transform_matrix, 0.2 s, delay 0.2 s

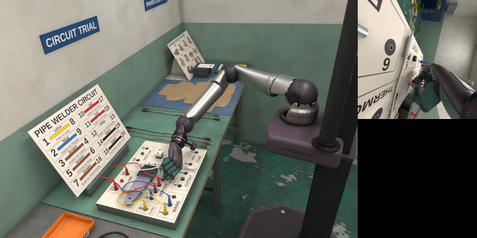R 473 400 842, 48 69 -54, -82 57 0, 0, tips 17 36 106, 19 56 109, 7 45 63, -10 43 56, -22 42 51. Base. Camera -59 1083 1591, 46 -73 -50, -86 -50 -7
matrix: -0.315 -0.819 0.480 0.473 -0.443 0.574 0.689 0.400 -0.839 0.005 -0.543 0.842; gripper: 0.000; thumb: 0.017 0.036 0.106; index: 0.019 0.056 0.109; middle: 0.007 0.045 0.063; ring: -0.010 0.043 0.056; little: -0.022 0.042 0.051
base: 0.000 0.000 0.000

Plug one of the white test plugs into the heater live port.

matrix: -0.370 -0.819 0.439 0.474 -0.520 0.574 0.633 0.400 -0.770 0.005 -0.638 0.836; thumb: 0.019 0.044 0.103; index: 0.020 0.047 0.103; middle: 0.007 0.045 0.064
